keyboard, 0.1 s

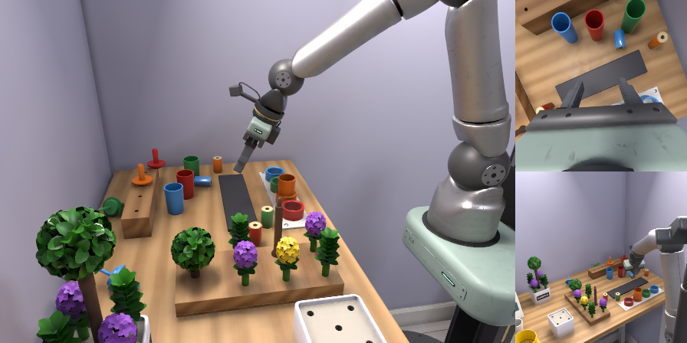R -32 352 802, -43 90 6, 15 0 99, 66. Base. Camera 462, 1 43 90, 100 -1 0

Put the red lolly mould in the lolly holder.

> a23 f1 w3
